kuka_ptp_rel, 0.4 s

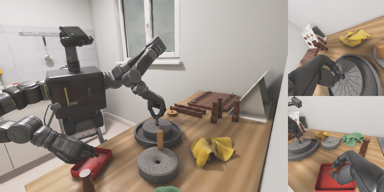R joints 86 53 -83 119 -100 38 -127, 447 -33 66, -28 58 -77, 90 44 1, 7, tips 15 34 124, 24 56 126, 6 57 125, -10 43 56, -22 42 51. L joints -30 137 40 128 -94 89 -47, 424 294 112, -4 4 -100, -45 -89 -1, 2, tips 16 -38 124, 22 -49 123, 5 -60 125, -10 -43 56, -22 -42 51. Torso joints 171. Base. Camera 973 -73 416, -84 46 -29, 50 86 -7

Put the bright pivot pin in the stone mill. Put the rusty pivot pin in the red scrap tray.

R: PTP_REL {A1 -1.42, A2 -0.30, A3 -0.82, A4 -0.58, A5 -1.57, A6 -1.35, A7 -0.24}
R: GRIP(0.0)
L: PTP_REL {A1 -5.61, A2 -1.51, A3 2.02, A4 0.57, A5 -4.18, A6 1.24, A7 2.51}
L: GRIP(0.0)
